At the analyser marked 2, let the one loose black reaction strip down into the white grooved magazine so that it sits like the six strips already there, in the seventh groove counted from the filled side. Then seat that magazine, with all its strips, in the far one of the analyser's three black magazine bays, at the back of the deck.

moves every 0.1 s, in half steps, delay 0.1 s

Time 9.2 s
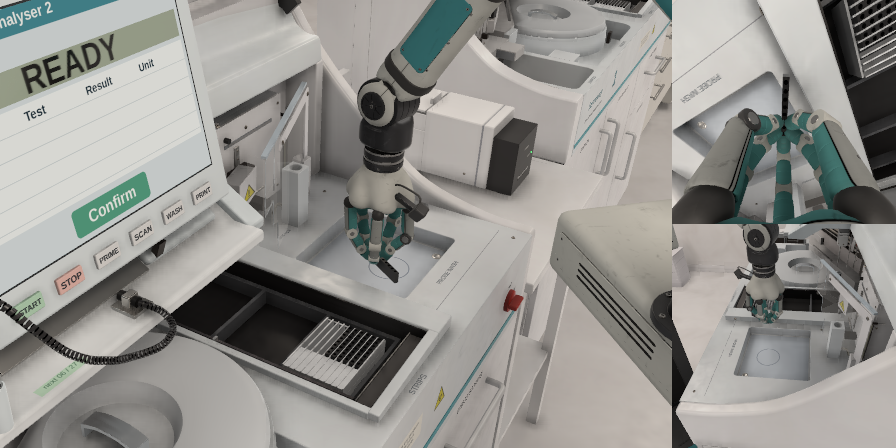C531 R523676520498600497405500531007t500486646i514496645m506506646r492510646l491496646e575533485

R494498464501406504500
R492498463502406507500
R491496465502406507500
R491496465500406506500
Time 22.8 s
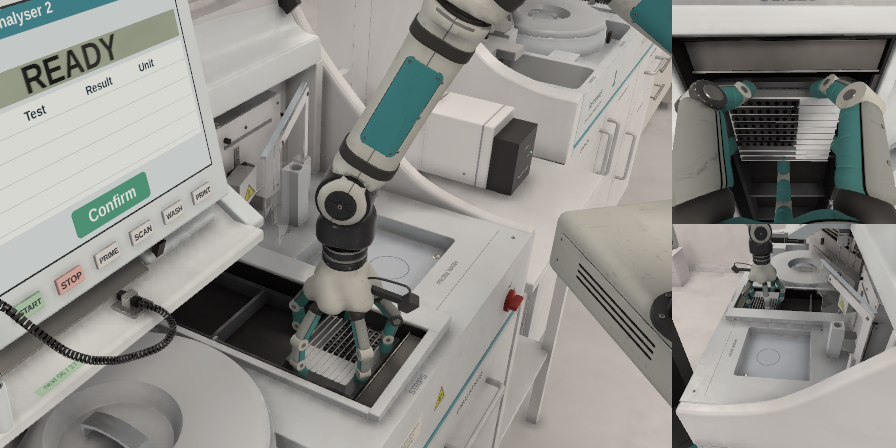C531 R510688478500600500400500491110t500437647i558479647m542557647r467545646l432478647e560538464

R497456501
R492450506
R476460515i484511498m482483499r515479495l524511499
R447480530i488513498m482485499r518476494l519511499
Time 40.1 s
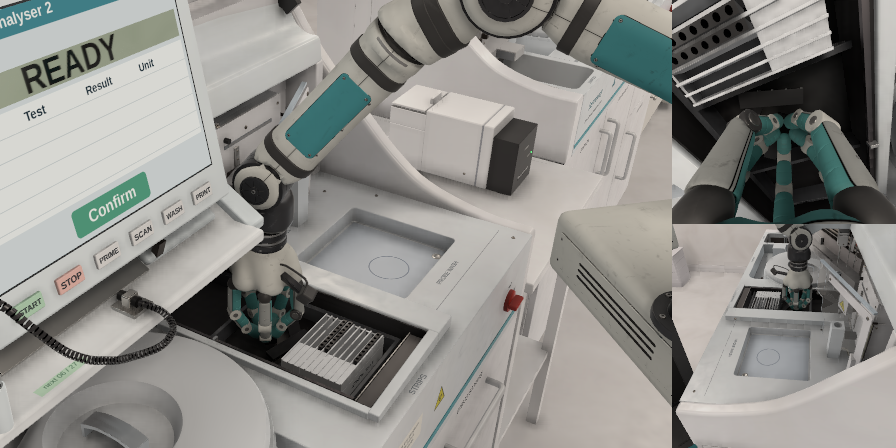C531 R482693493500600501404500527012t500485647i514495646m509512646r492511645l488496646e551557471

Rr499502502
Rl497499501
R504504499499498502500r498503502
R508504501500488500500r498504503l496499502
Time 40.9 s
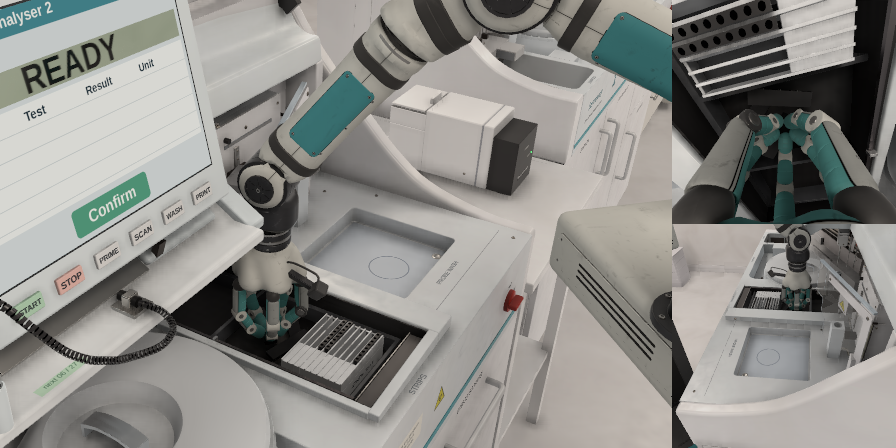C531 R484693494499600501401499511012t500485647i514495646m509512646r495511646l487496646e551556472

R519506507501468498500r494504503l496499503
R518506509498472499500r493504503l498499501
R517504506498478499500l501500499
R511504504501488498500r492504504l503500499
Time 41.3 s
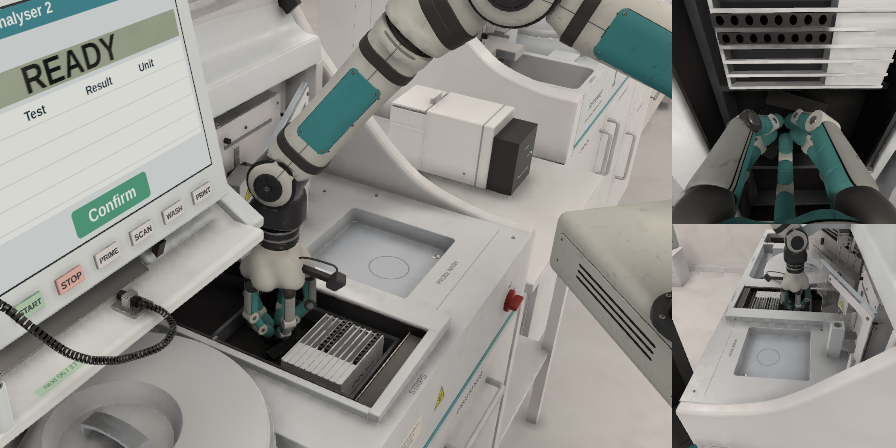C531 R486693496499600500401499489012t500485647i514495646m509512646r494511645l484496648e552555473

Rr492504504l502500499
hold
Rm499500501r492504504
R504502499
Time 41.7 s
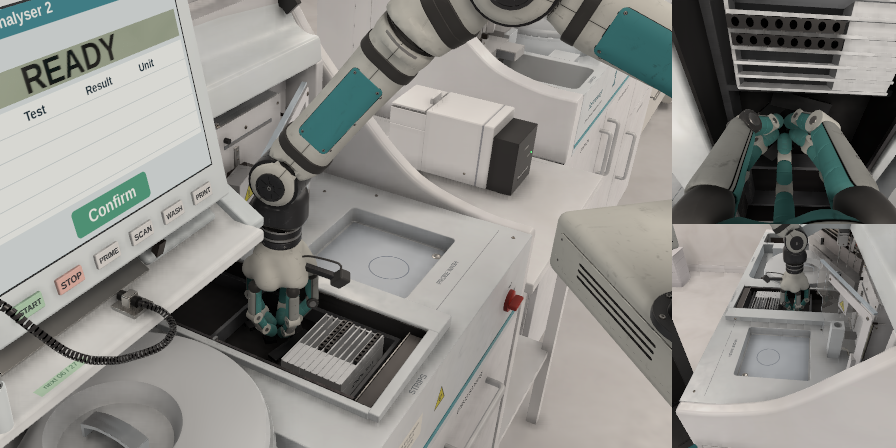C531 R487693496499600501401499486012t500485647i514495646m509512646r493511646l486496647e552554473

R504492499r492504504
R502482501r492504504
R493478502500506500500
R483476500500512500500m500500499r503499498
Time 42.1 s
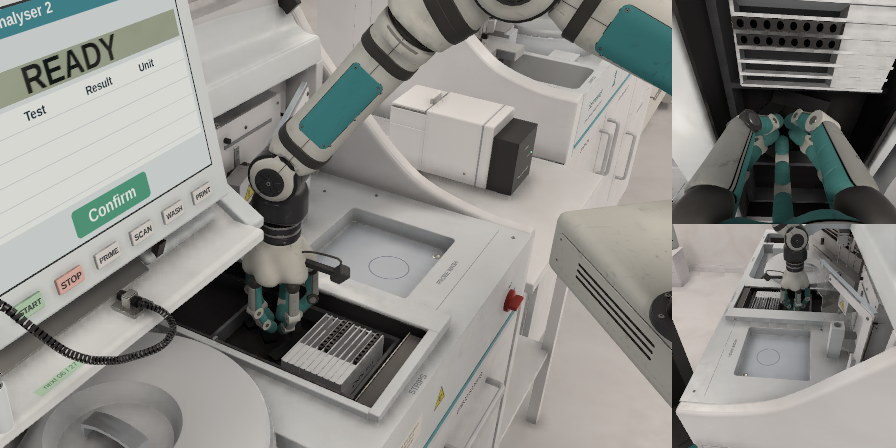C531 R487691496500600501401500487017t500485647i514495646m508512647r485514650l486496647e553553473

R472476501500520500500r506497497
R466476501500524500500
R470482500500520500500
R479486499500514500500
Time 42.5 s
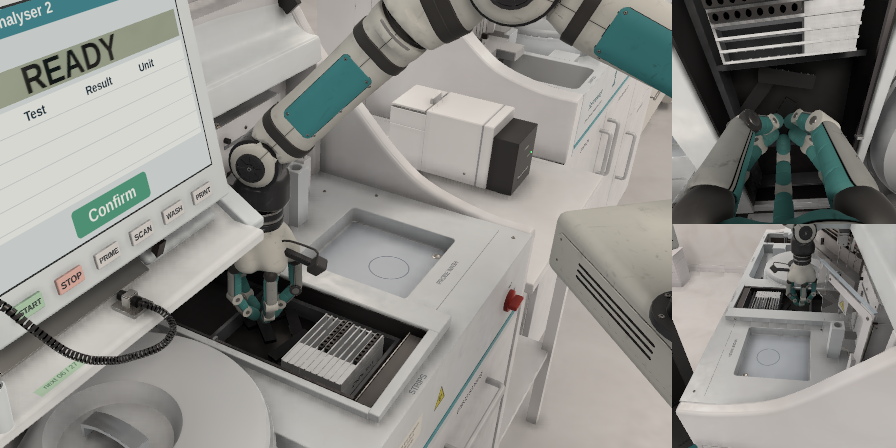C531 R480686497500600501400500502014t500485647i514495646m508512646r490512647l486496647e552554472

hold
R500496500499502502500
Rr501500500
hold
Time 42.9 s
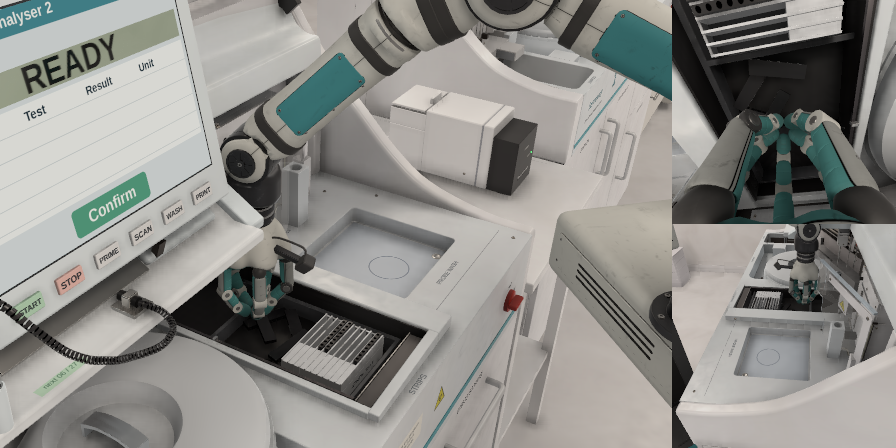C531 R478685497499600500400499507014t500485647i514495646m508512646r491512647l486496647e552555472

R505494498
R513480492
R522466487
R526462486501500498500
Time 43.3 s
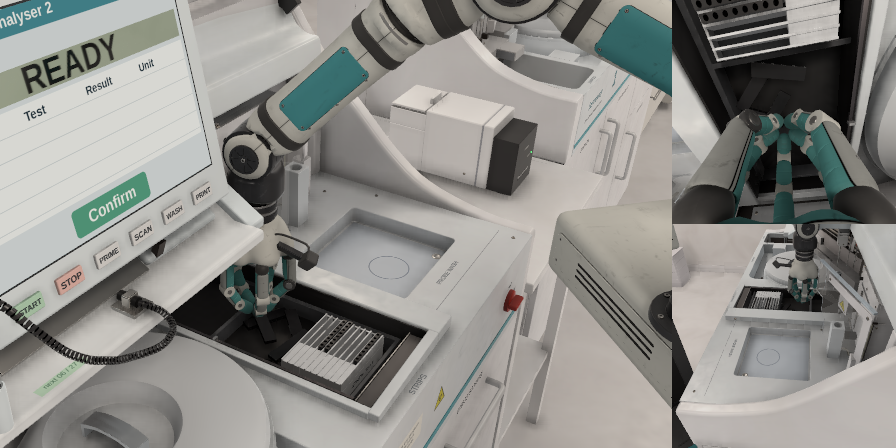C531 R479683496499600500400499507013t500485647i514495646m508512646r491512647l486496647e553553471

R524466487
R515480493
hold
hold
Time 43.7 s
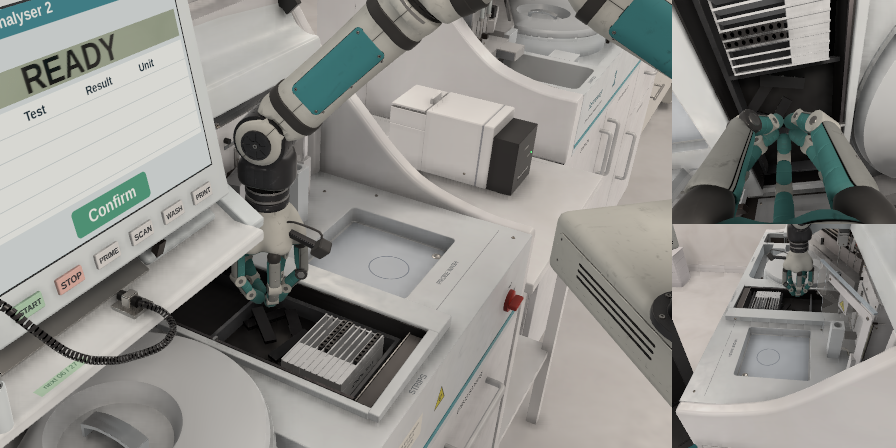C531 R483677494500600501400500507013t500485647i514495646m508512646r492512647l486496647e556546470

hold
Rt500501500
Rt500506499i501500502m501501502r500501502l498500502
Rt500520495i502502503m501501503r498504505l498502503
Rt500532488i508501507m504506507r499505505l492503507
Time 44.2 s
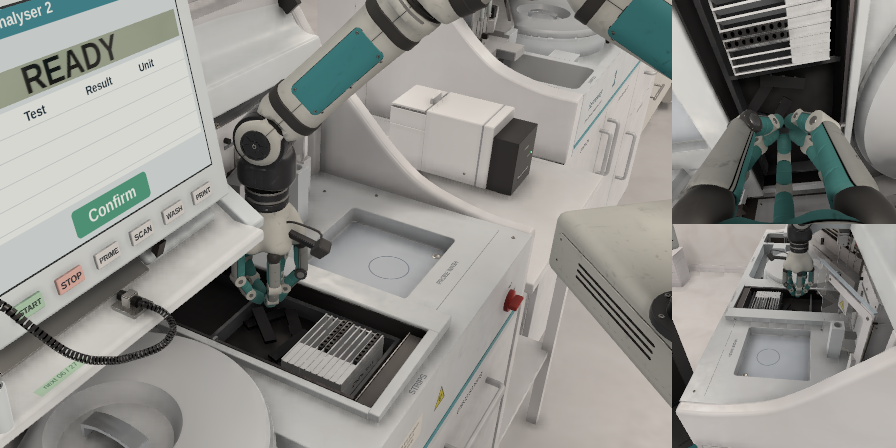C531 R483677494500600500400500507013t500487647i514495647m508512647r491512647l486496647e556546470

Rt500530487i507502506m504506506r499505505l492503506
Rt500520489i504501504m502503504l496502503
Rl498501501
Rt500505496i502500501m501502501r498503501l498500501
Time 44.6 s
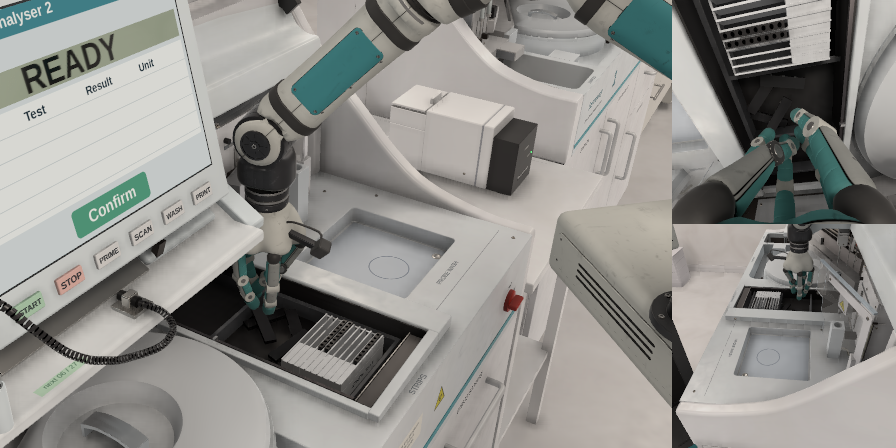C531 R483677494500600500400500507027t500520635i523497654m513519654r489519654l477499654e556546470

Rt500499501i498500497m500500498r500500498l500499498
Rt500494504i497499487m499498486r500498487l504498487
Rt500484511i496498467m500500468r500496468l504496468
Rt500480512i505495459m503503460r495503459l495493460
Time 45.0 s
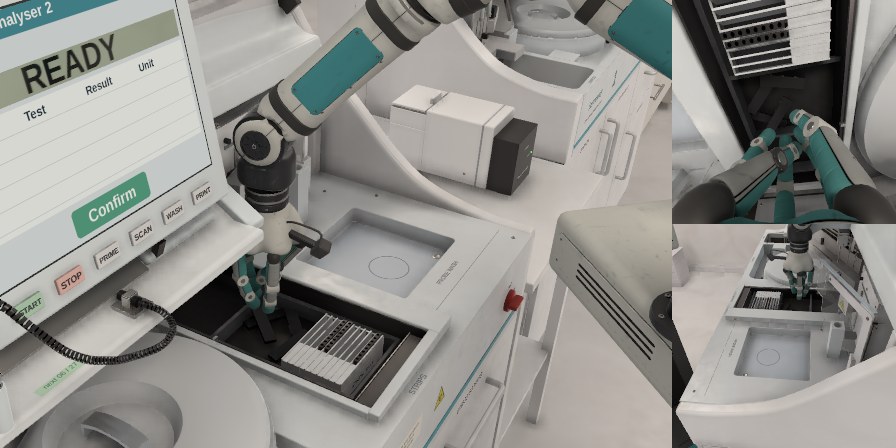C531 R483677494500600500400500507025t500522633i518498651m511516651r490517651l480499651e556546470

Ri510494469m504507470r495507470l491494469
Rt500485510l491496484
Rt500493504m502504494
Rt500497502i503499498m502503497r499502497l498499498
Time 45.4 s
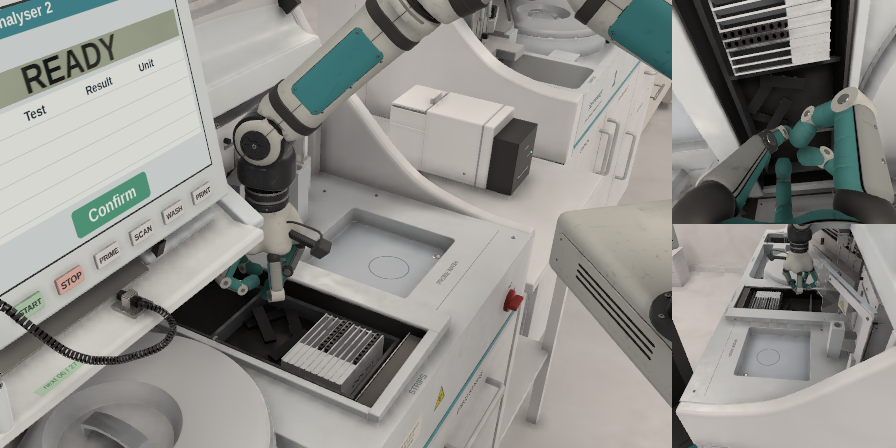C531 R483677494500600500400500507018t500503645i523492610m514519612r485520612l476493610e556546470

Rr499501496
R501502498500488500500m501501499
R497508497500474500500
R494516498499460502500
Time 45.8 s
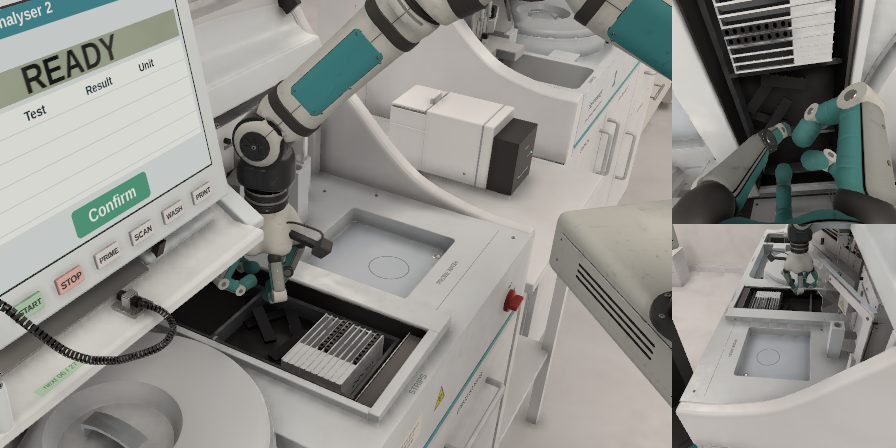C531 R483678494500600500400500500020t500500647i526491608m516522609r484521608l475492609e556547470

R492524497499444502500
R490530499500430500500
R486532497500424500500
R489528496500430500500
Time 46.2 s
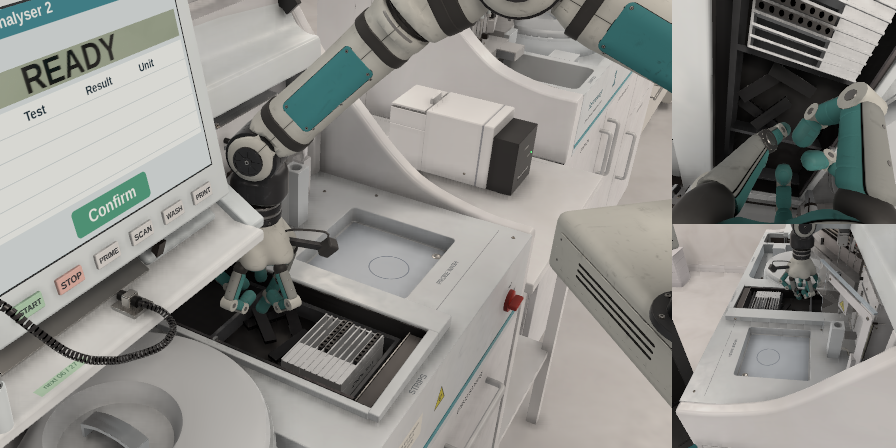C531 R480684494500600500411500455020t500500647i526491608m516522609r484522608l475492609e553552470

R492524497499442502500
R496520499499462502500
R499520497502478501500
R499520497
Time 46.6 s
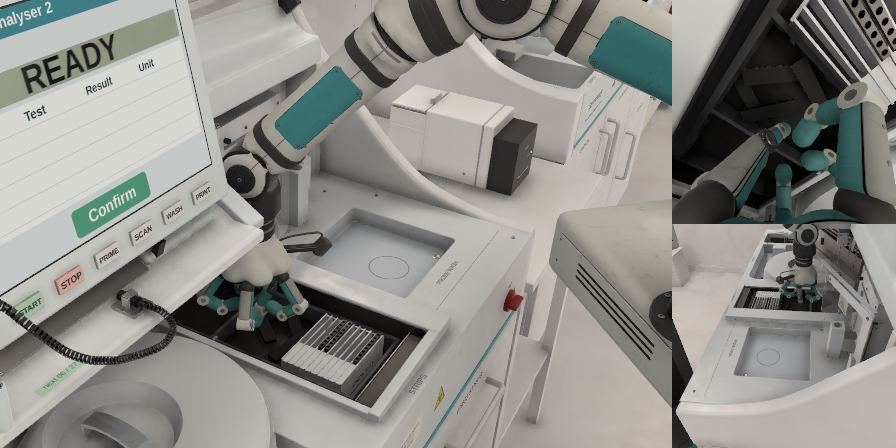C531 R478690494500600499434500425020t500500647i526491608m516522609r484522608l475492609e550558471

R501522498
R503518499
R503510499499500502500
hold
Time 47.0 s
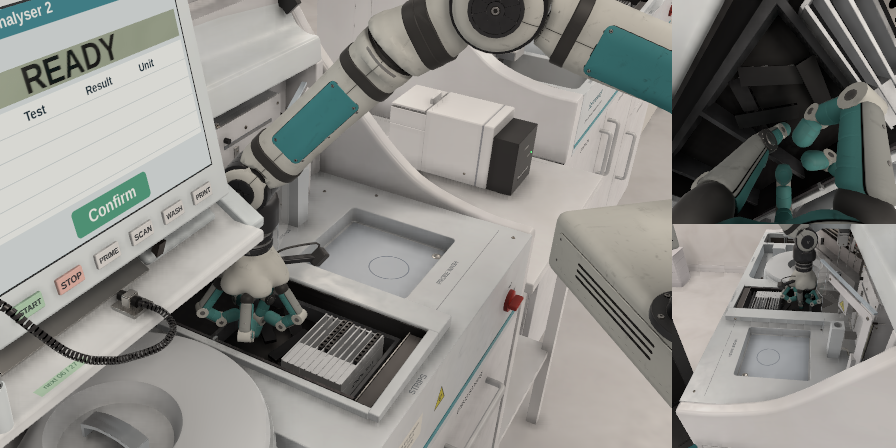C531 R478695493500600500435500424020t500500647i526491608m516522609r484522608l475492609e549561471

R504498499500500500500
hold
R503498499
hold
R506496500
R511494504
R513496505
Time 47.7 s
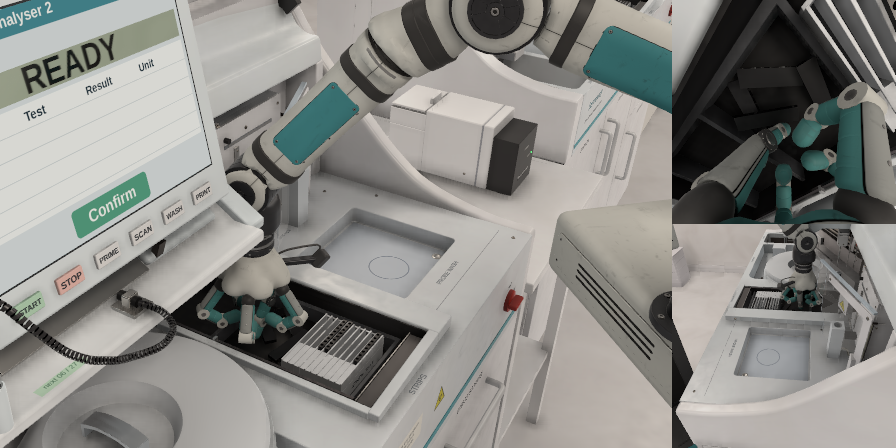C531 R478695494500600500436500424020t500500647i526491608m516522609r484522608l475492609e549561471

R515498505
R515496505
R513496507
R513498507
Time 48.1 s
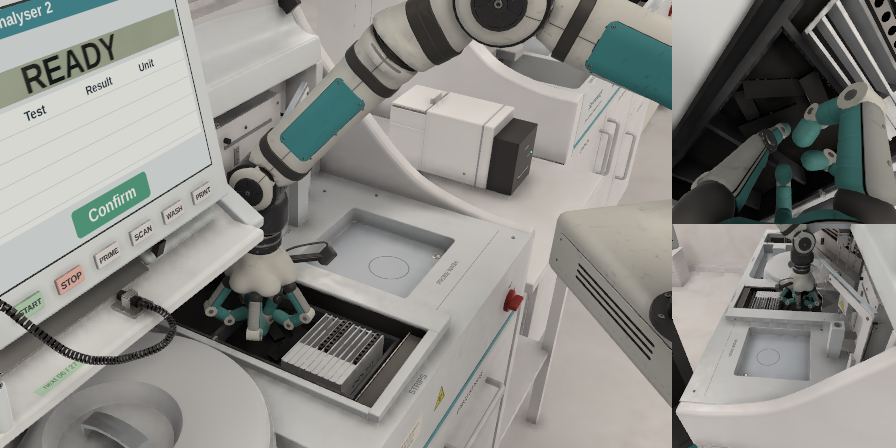C531 R481695495500600500436500424020t500500647i526491608m516522609r484522608l475492609e550560472

R513498505
R510498501
hold
R503498499
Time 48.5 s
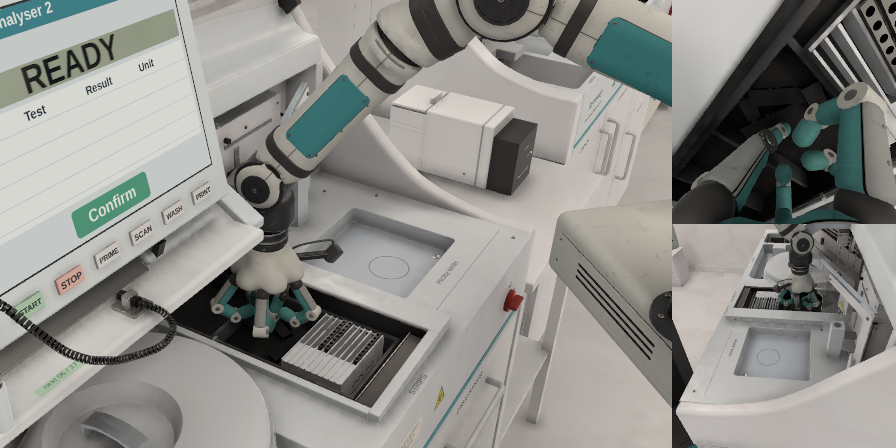C531 R483695496500600500435500424020t500500647i526491608m516522609r484522608l475492609e551559473

hold
R503496499
R501486496
R499476496500498500500
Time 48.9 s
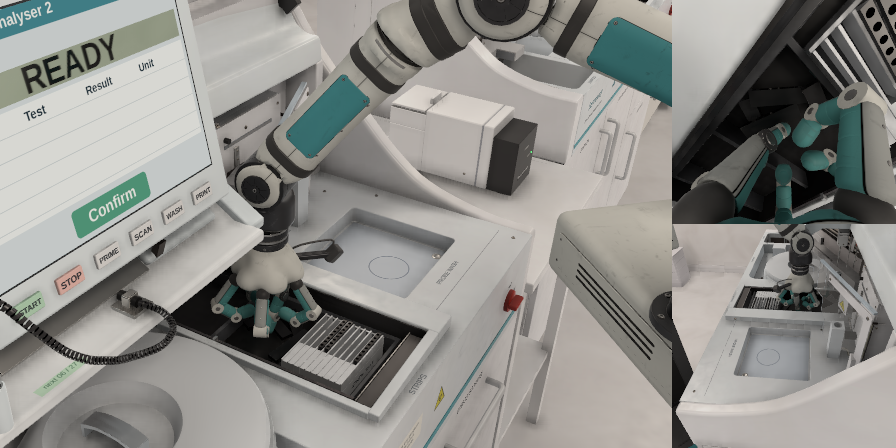C531 R483694496500600500435500424020t500500647i526491608m516522609r484522608l475492609e551559473

R500474494497490497500
R502474494494478494500
R503472497493468491500
R505472498491464488500
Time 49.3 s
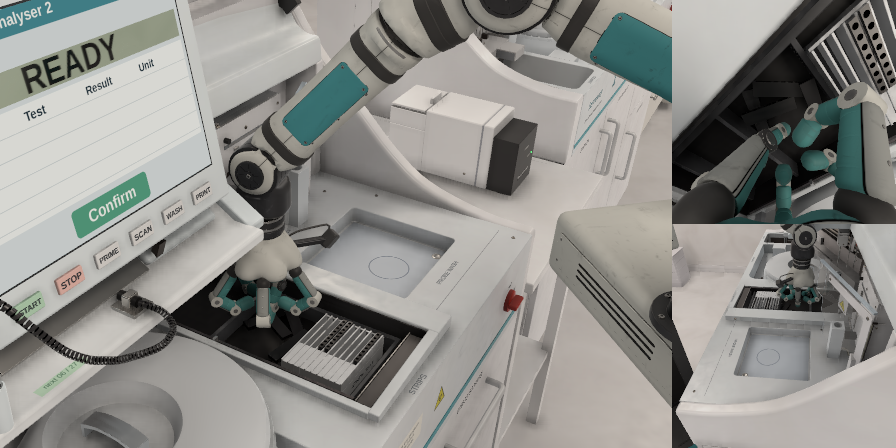C531 R482689495503600497445499416020t500500647i526491608m516522609r484522608l475492609e551557473

R506476496491468490500
R504480495492474493500
R503488497496486494500
hold
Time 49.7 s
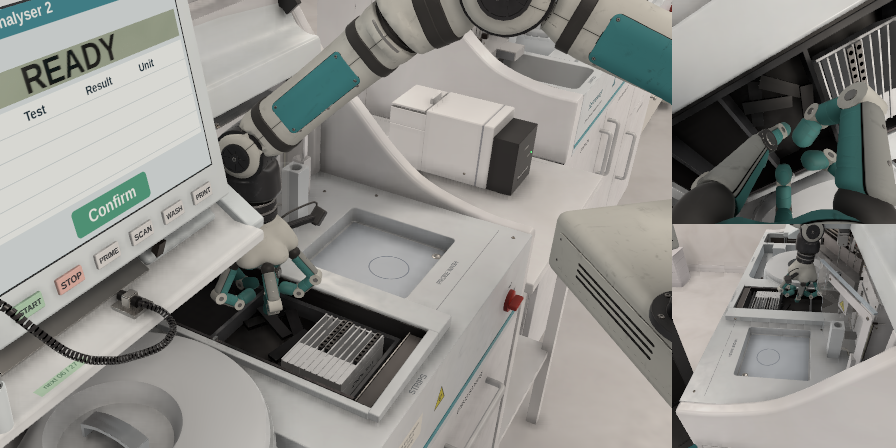C531 R483684495511599493465497406020t500500647i526491608m516522609r484522608l474492609e551557473

hold
hold
R520500503500496494500
R538504505498490487500
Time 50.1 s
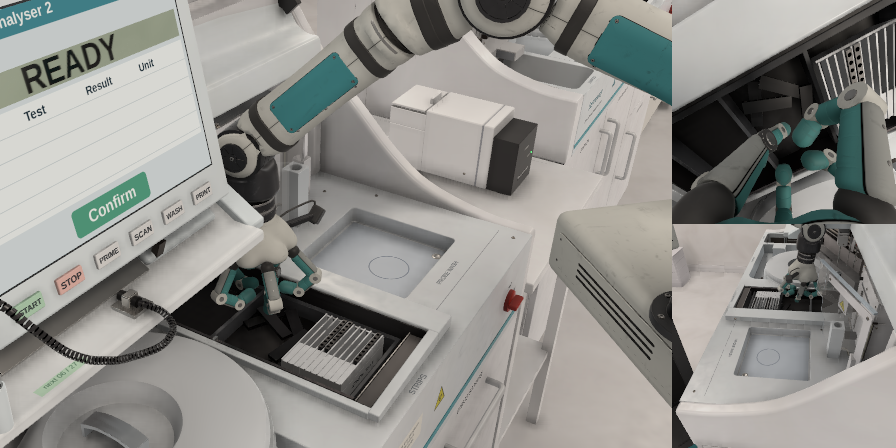C531 R484685495513599493466497406020t500500647i526491608m516522609r484522608l474492609e551558473

R546506508495488483500
R550508509496488482500
R546510508496488482500
R538510505497490484500
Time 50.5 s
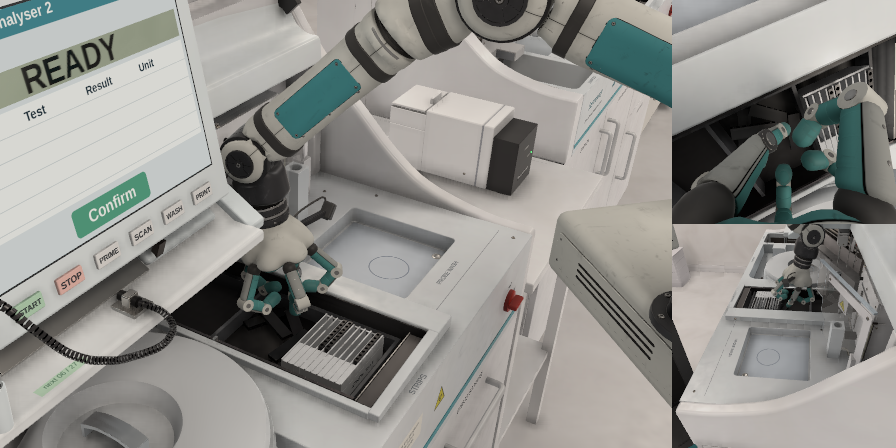C531 R494687497526596492474499403020t500500647i526491608m516522609r484522608l474492609e551559475

R525514502
R513518498
R507518498
R505514498
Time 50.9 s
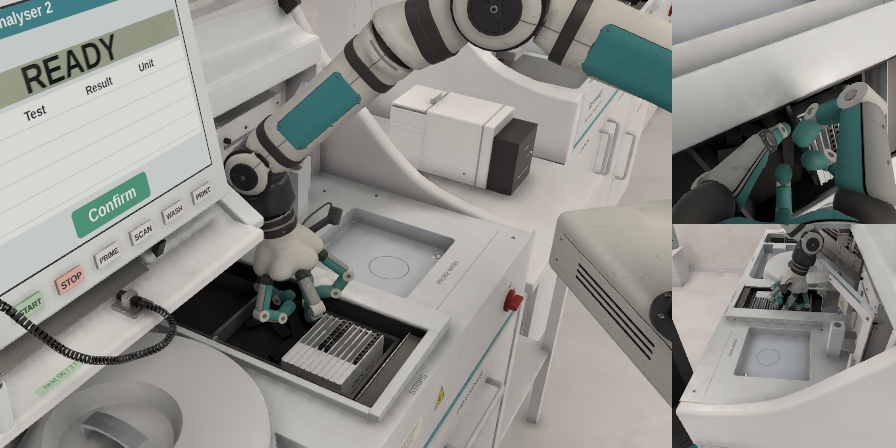C531 R498690498532594492477499403020t500500647i526491608m516522609r484522608l474492609e550562476

R505512498
R503512497
R503506499
hold
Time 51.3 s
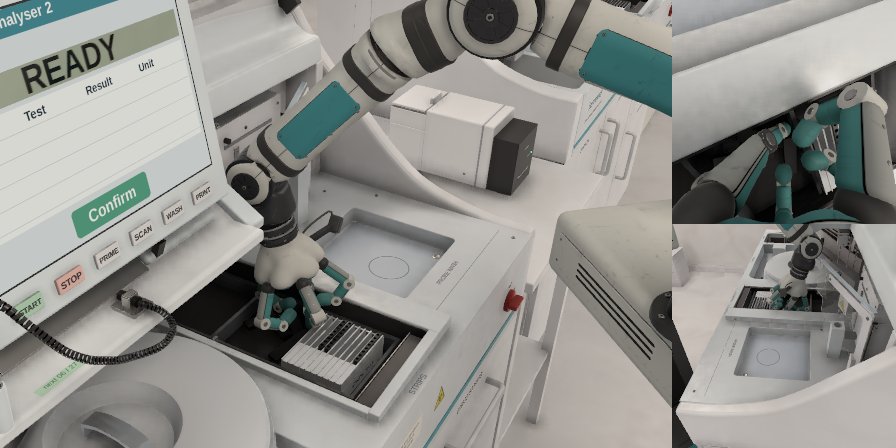C531 R499694497532594492477499403020t500500647i526491608m516522609r484522608l474492609e549565476

R503496499500500500500
hold
R501498498
R498498495501504503500
R495498490501510503500
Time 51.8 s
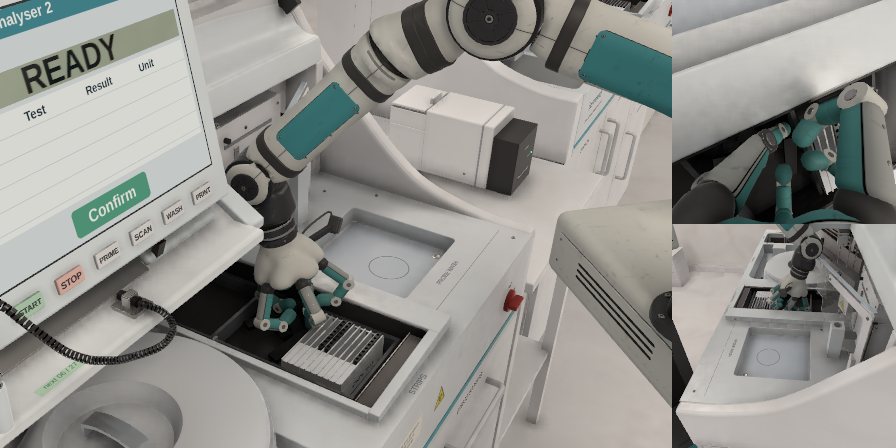C531 R498694497532594492477499403020t500500647i526491608m516522609r484522608l474492609e549565476

R496496488501512503500
R496498488501512503500
R493498489501510504500
R493498489501510504500
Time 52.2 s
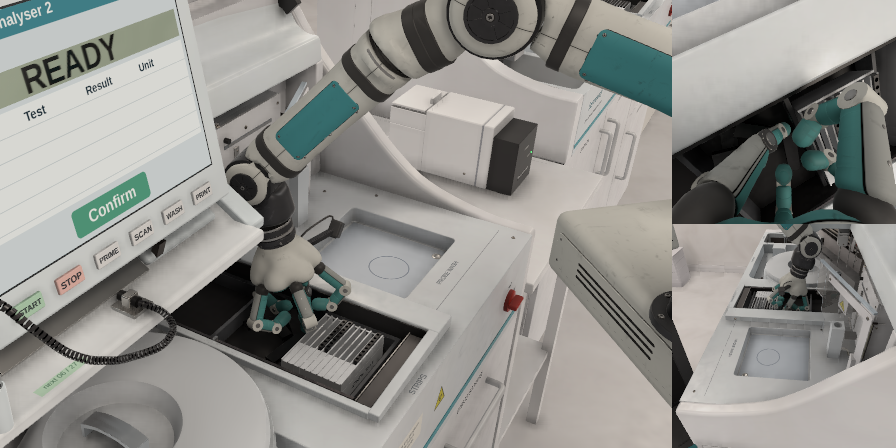C531 R497694495529595490468499405020t500500647i526491608m516522609r484522608l474492609e549564475

R496496488501512503500
R496498488503512503500
R495498490502510505500
R493496489501510504500
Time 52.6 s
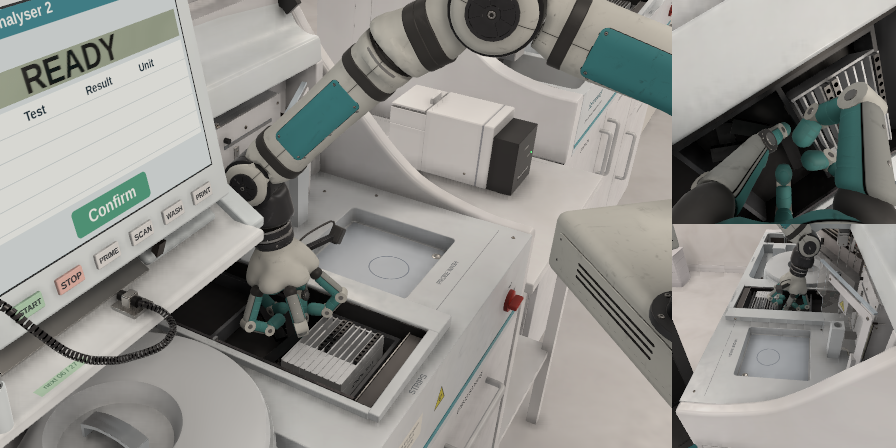C531 R495694493525596489460500408020t500500647i526491608m516522609r484522608l474492609e549563475

R494496487501512504500
R495498490501510503500
R498498493501506503500
hold
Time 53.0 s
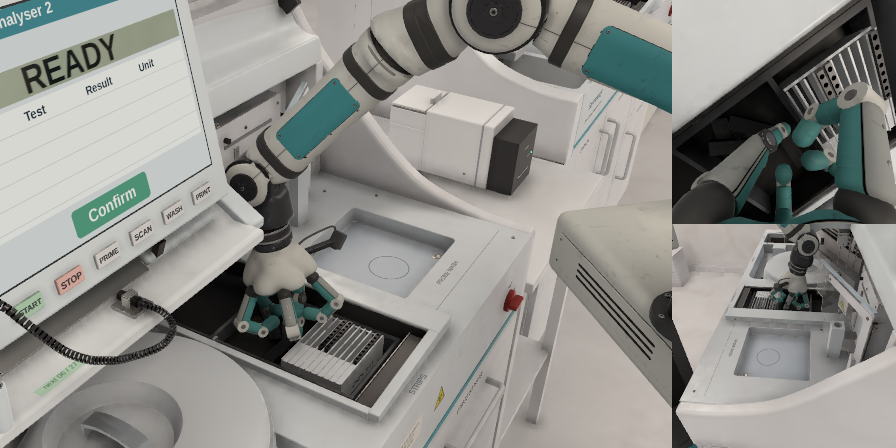C531 R493694491522597488453499412020t500500647i526491608m516522609r484522608l474492609e549562474

R503496499500500500500
hold
hold
hold
R502486501
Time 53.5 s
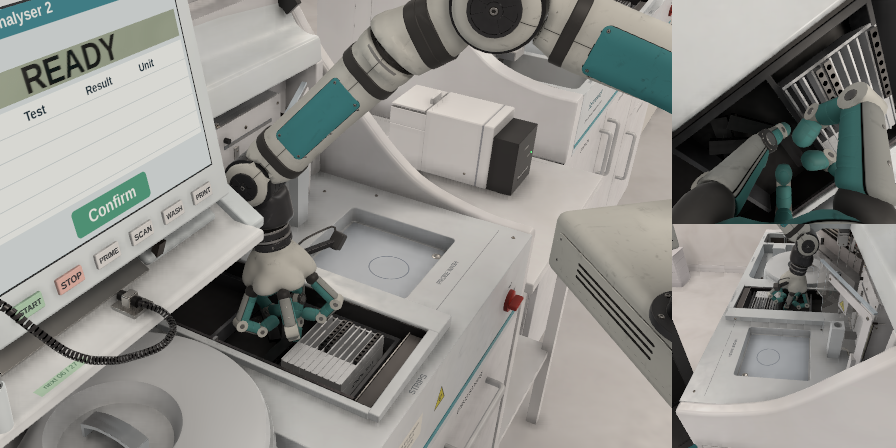C531 R493693491522597488453499412020t500500647i526491608m516522609r484522608l474492609e549562474

R499476502500502500500
R492476499504510501500
R485480499506522502500
R478480496509532503500
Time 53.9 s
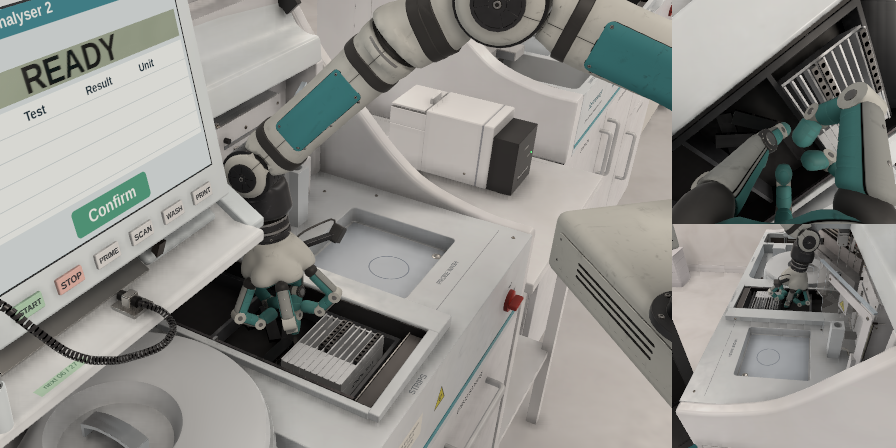C531 R492690491521597488450500413020t500500647i526491608m516522609r484522608l474492609e550560474

R472478496511540504500
R470478496513542505500
R472480496513540505500
R478484496509534505500
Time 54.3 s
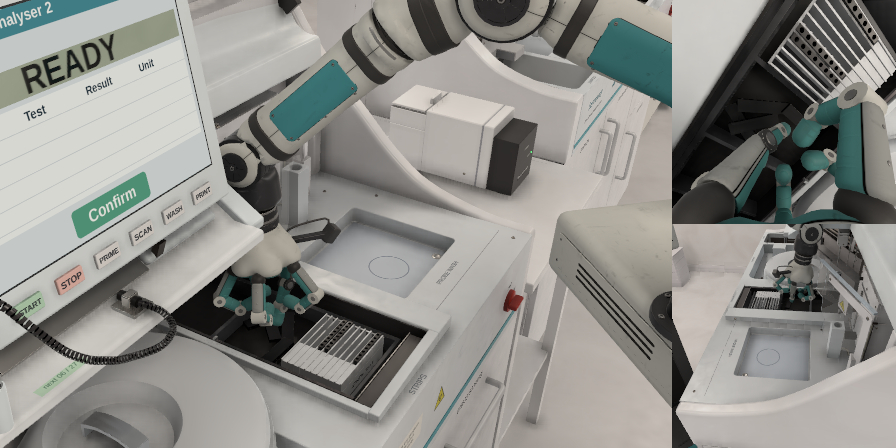C531 R485686491515598491428505431020t500500647i526491608m516522609r484522608l474492609e550558472

R484486498507524505500
R492490499504512501500
R499496497
hold
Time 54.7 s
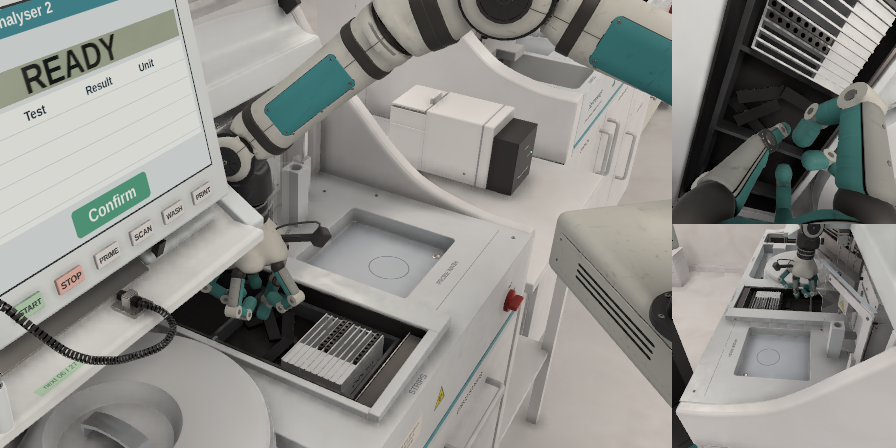C531 R481683491512599493416506447020t500500647i526491608m516522609r484522608l474492609e550557471

hold
R501512503504496508500
R500528506507492515500
R500532506509490516500
